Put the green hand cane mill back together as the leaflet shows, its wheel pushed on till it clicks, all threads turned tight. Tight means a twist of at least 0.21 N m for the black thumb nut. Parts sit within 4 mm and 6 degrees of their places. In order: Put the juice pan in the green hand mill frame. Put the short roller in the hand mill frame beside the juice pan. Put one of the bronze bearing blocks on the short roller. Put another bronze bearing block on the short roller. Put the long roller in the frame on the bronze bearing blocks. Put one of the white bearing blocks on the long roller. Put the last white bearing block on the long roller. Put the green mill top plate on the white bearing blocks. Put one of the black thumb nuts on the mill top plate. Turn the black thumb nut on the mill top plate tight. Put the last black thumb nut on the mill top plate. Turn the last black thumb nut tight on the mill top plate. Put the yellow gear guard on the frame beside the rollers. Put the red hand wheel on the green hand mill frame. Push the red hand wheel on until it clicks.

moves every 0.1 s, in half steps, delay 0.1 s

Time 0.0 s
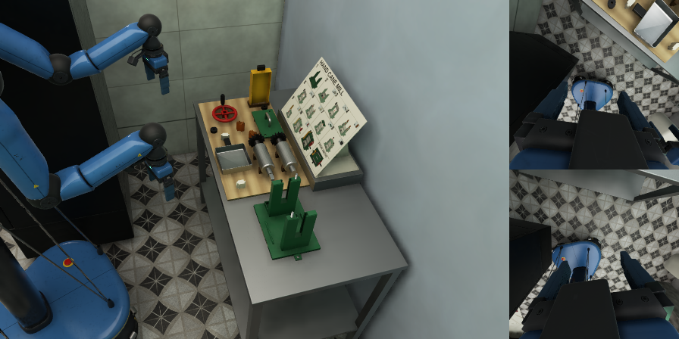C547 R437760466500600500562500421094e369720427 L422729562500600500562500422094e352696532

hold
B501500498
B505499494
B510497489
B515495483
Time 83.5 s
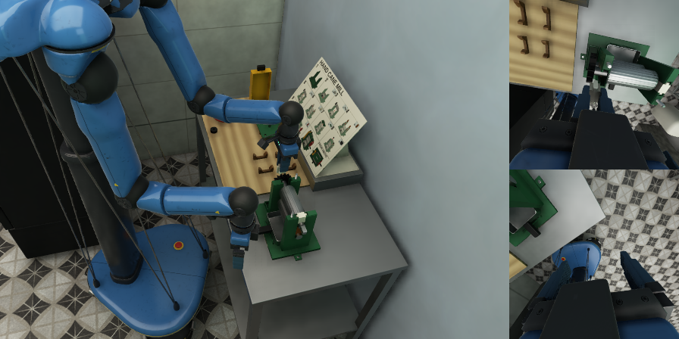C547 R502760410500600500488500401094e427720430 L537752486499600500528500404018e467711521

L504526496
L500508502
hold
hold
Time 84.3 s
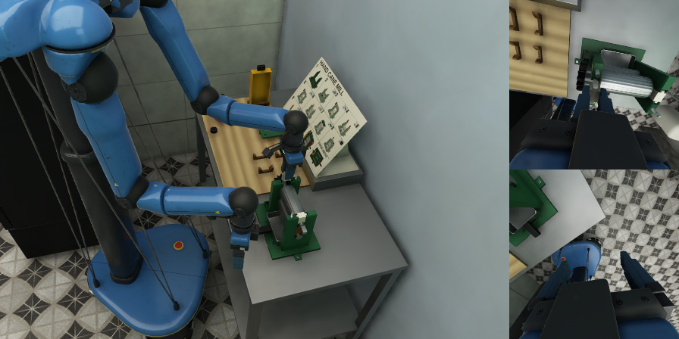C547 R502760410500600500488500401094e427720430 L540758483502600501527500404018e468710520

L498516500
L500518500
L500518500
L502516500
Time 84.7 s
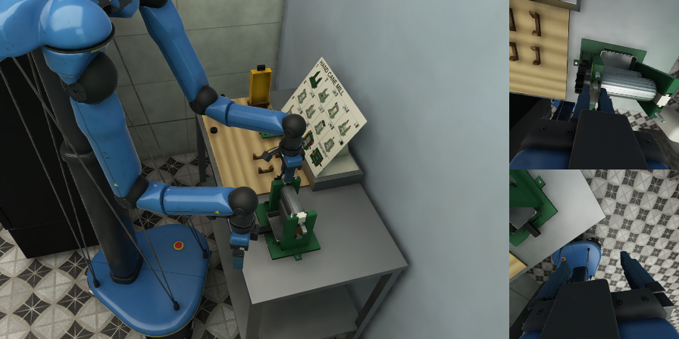C547 R502760410500600500488500401094e427720430 L540761483503600501527500404018e468710520

hold
hold
hold
L500498500500500498516
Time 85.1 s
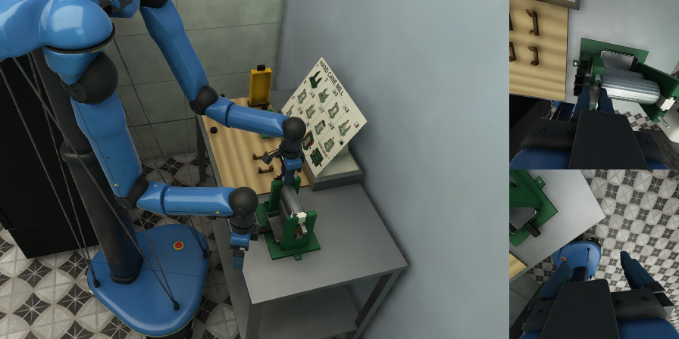C547 R502760410500600500488500401094e427720430 L540764483503600501527500404018e468710520

hold
hold
hold
L500500500
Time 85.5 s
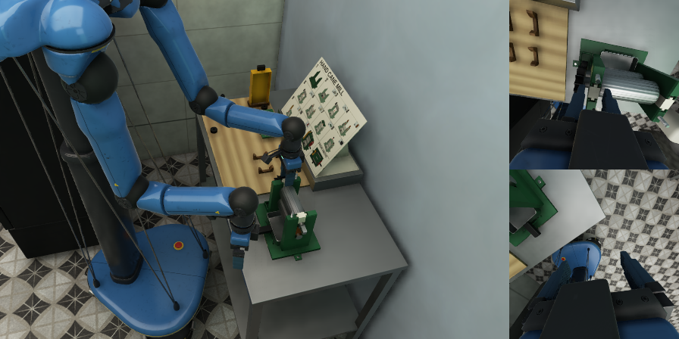C547 R502760410500600500488500401094e427720430 L540763483503600501527500404034e467711520

hold
hold
hold
L495476514502504502500
L487458531502512502500
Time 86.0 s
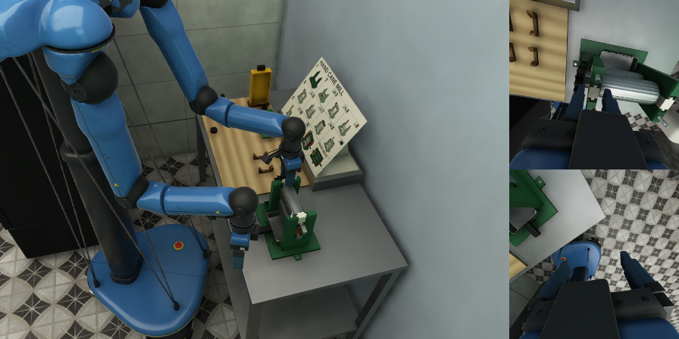C547 R502760410500600500488500401094e427720430 L540763484503600501527500404034e467711520

L474478564500526500500
L461510595500538502500
L456526609502544502500
L458530611502544502500
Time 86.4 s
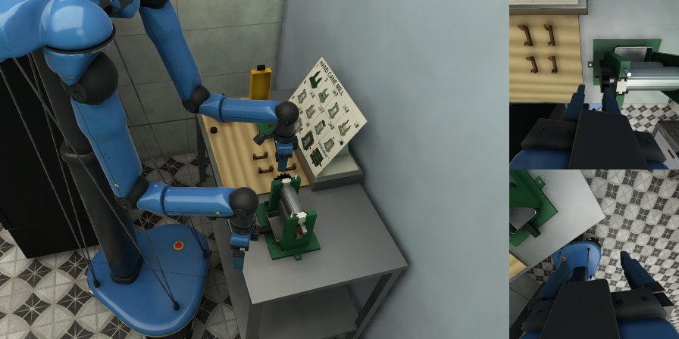C547 R502761410500600500488500401094e427720430 L534760499502600501505501400034e461715527

L460532611502542502500
L464534611502542500500
L472532614502540500500
L480532615502540502500
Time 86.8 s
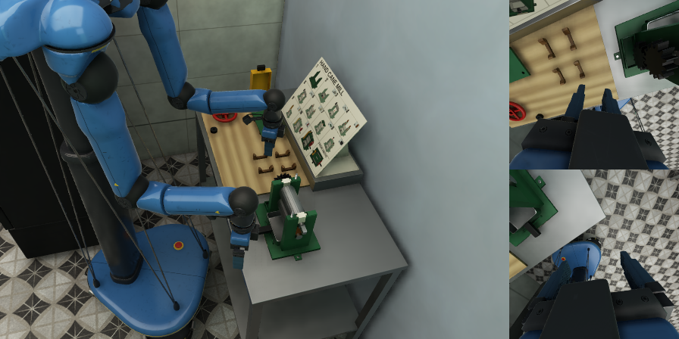C547 R502760410500600500488500401094e427720430 L525767524502600500472501404034e447719536

L488532617502540502500
L494532618502540500500
L498532618502542500500
L504530619502546500500
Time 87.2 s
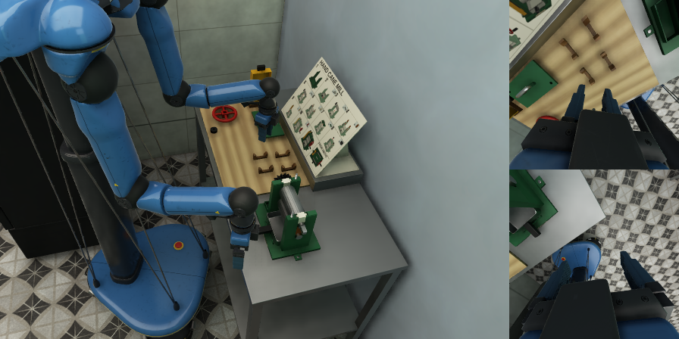C547 R502760410500600500488500401094e427720430 L523774550501600500444501417034e443720540

L509528619502546500500
L511528619502544500500
L516530618502542500500
L520530618502540500500
